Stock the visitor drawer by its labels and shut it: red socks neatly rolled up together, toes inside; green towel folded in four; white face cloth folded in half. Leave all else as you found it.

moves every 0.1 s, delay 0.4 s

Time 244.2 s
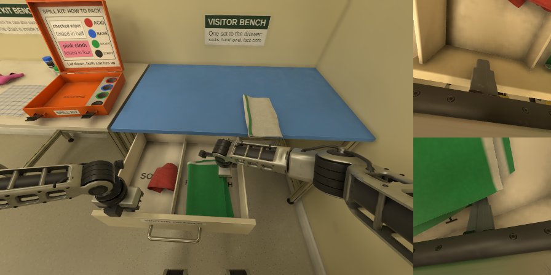C549 R521660341515596523506476597000e565576290 L439640293500600501600500494000e380555264 E500548

R498501513
R499501513
R498501512
R499501508
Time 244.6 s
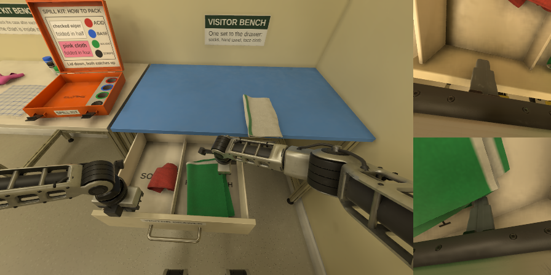C549 R520660345515596523506476597000e563576291 L439640293500600501600500494000e380555264 E500548

hold
hold
hold
R501493501502501499500e505495503 L506486516500500500510
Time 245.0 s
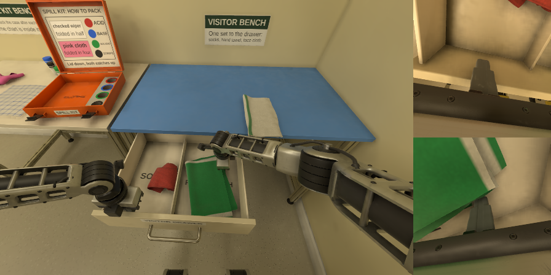C549 R520660350515596523506476597000e557575292 L440640293500600501600500494000e380555264 E500548

R500486502505501498500e510492504 L513474533500500499529
R495485506509500500500 L518475545502500496500
R489490509512499501500 L520484548503500493527
R484494514515498502500 L520490550504500491500
R479498517516498503500 L520493551504499491513
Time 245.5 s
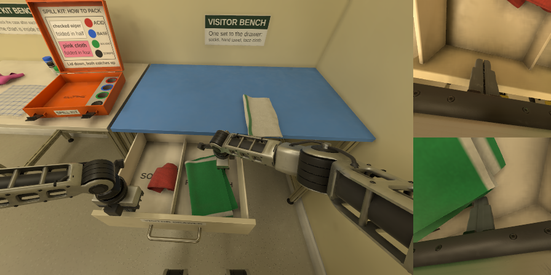C549 R520659350516596524506475597000e558574292 L440638295500600500600500494010e381555265 E500548

R480502515515498504500 L518500549503499492500
R482505513512497504500 L516509547503500494500e523507522
R487510510509498503500 L513521543
R490512507506498502500 L510528539
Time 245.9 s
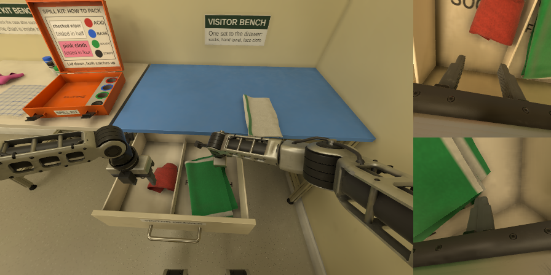C549 R516654354514591540505459591000e560573293 L449630315509599504599491494056e386555274 E500548

R495511503503499501500 L505521523
R499507502 L502508508
R500503501501500501500
R500502500
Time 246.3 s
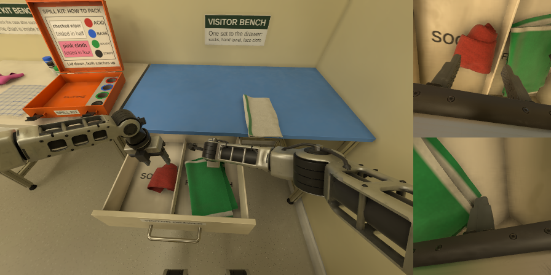C549 R508656360509583556505444582000e554576291 L456633335518598507598483494069e396558283 E500548

hold
hold
hold
R505502498498502497500
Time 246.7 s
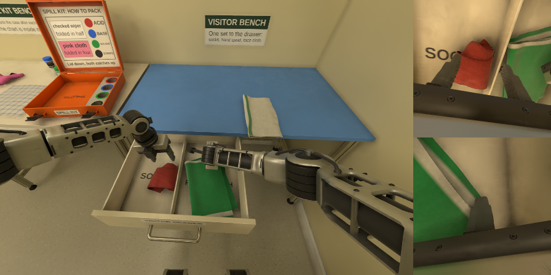C549 R507659361507581559505441581000e551578290 L457638341518598508598483494069e402561287 E500548

R509502496496504495500
R512501495495504494500
R513501494494504493500
R512501494494505493500
R511501494494505493500
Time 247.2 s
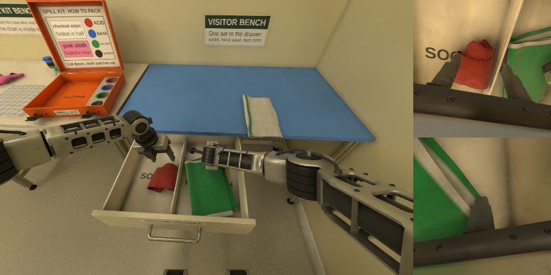C549 R508659360510581558505442581000e551578290 L457639341518598508598483494069e402561286 E500548

R512501493494504493500
R512501493493504493500
R512501492493504493500
R510501493493504493500
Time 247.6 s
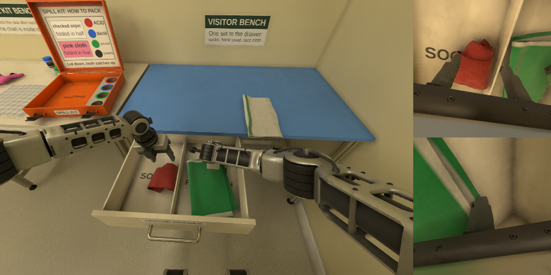C549 R512659358520584550505448585000e549577290 L457639341518598508598483494069e402561286 E500548

R507501495495503495500
hold
hold
hold
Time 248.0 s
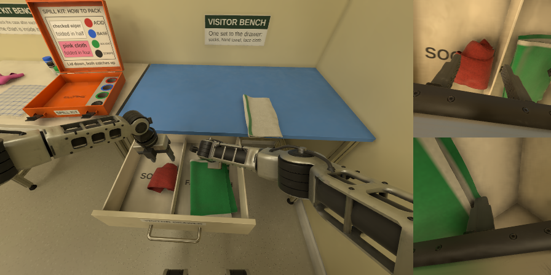C549 R516659356530585543505454589000e547576290 L457639341518598508598483494069e402561286 E500548

R500488498
R499474498
R499465496500499503500e532484513
R501462493499497507510
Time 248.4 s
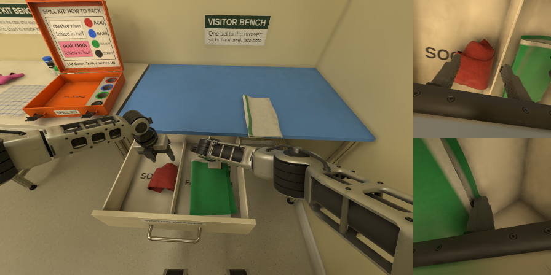C549 R518659355534586538505457590000e544576290 L457639341518598508598483494069e402561286 E500548

R505460490499495512507
R507457488499494515506
R510458489498493516500
R510461493498492517520
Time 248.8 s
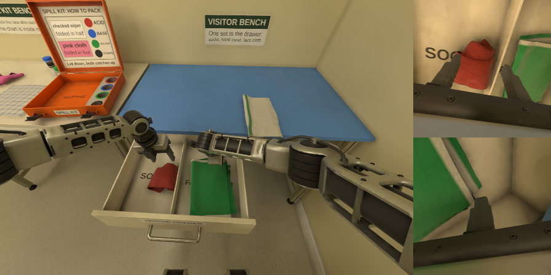C549 R518646353530587539506458591010e557571294 L457639341518598508598483494069e402561286 E500548

R511462495498492517500
R510464496499493516500
R507477498499496510500
hold
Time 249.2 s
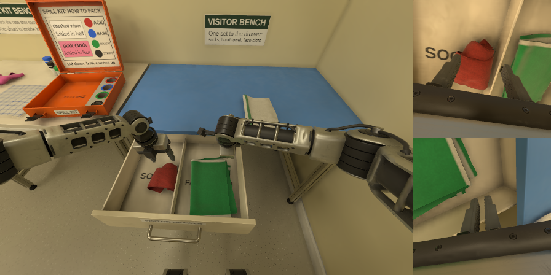C549 R521630349509592539506460592013e575566294 L457639341518598508598483494069e402561286 E500548

R500500501500500501500
hold
hold
hold
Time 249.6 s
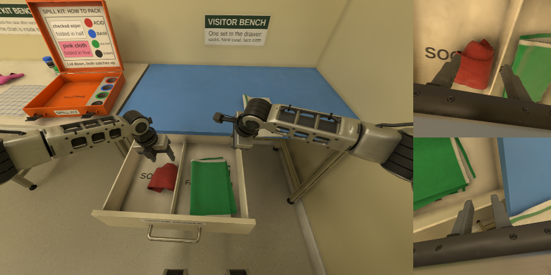C549 R524618347488592538505462593030e591560289 L457638341518598508598483494069e401561286 E500548

hold
R513500498506501498503 L499507494500500501504
R526498497513502497506 L499515487500500502507
R532497496516502496500 L499518485500500502500
R532497497516503496504e525497480 L500517489
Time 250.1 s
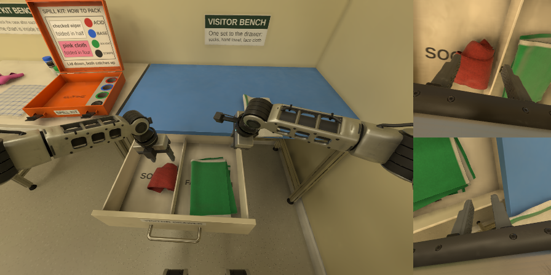C549 R524618347488592538506462592030e592560288 L457639341518598508598483494069e402561286 E500548

R532498497515503496500e523498479 L499517493500500501500
R532497498516502496503 L500516497
R532497497516502496500 L501515499
R532496496516503496503 L501515500
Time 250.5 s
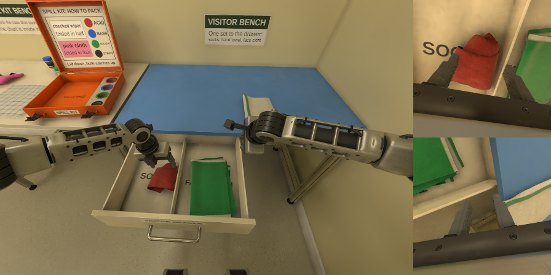C549 R536617346495582557506444582040e602560281 L457645336515599508599485494076e401564284 E500548

R532496496516503496500 L500515501
R530496497515502497500 L500514500500500501480
R519497498509501498500 L500510499
L499505500501500502490
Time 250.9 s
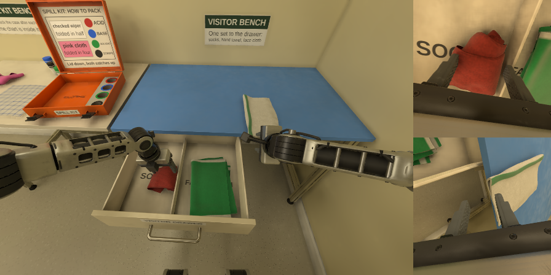C549 R550616344501567574505426567046e610561270 L457652335515599508599486494076e403567284 E500548

L499503500501500503490
L500502500500500504490
L500502501500500504490
L499502501500500503490
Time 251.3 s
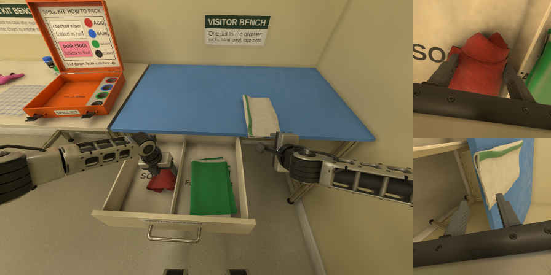C549 R558615343505556583504417556046e614561264 L457656335514599508599487494076e405569284 E500548

L499502500500500502490
L500502500500500502490
L500502500500500502490
L500501500500500501490
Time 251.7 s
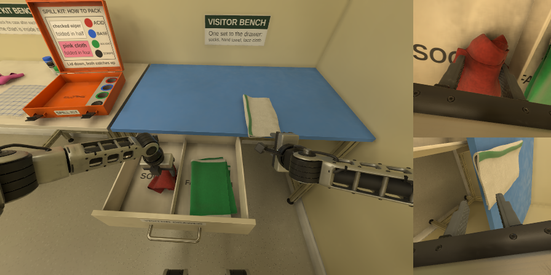C549 R558615343505556583504417556046e614561264 L457657335508599508600492494056e407569285 E500548

L500501499500500500490
L500501499500500500490
L499501500500500500490
hold
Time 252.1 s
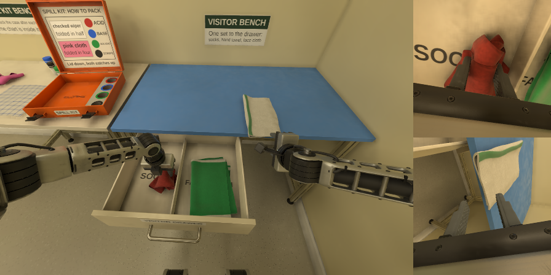C549 R558615343505556583504417556046e614561264 L457657335506599509600495494037e408569286 E500548

L500502500500500500490
L500502499500500500490
L500502499500500500490
L499502499499500500490
L499502499499500500490
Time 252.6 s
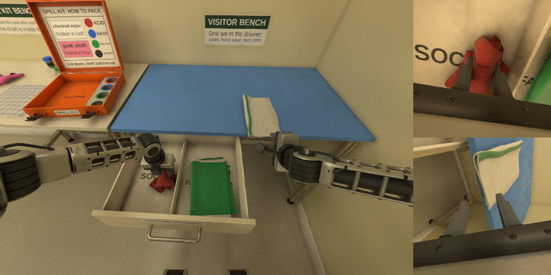C549 R558615343505556583504417556046e614561264 L457657336506599509600495494022e408569286 E500548

L500502499500500500490
L500502499500500500491
L499502499500499500491
L499502499499499500491e500497502
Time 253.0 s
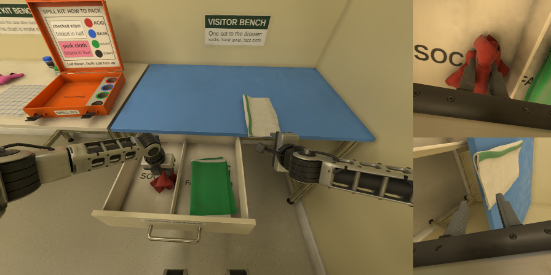C549 R558615343505556583504417556046e614561264 L457657335506599509600495494019e408569286 E500548

hold
hold
R500500500 L500502500500500500500
hold
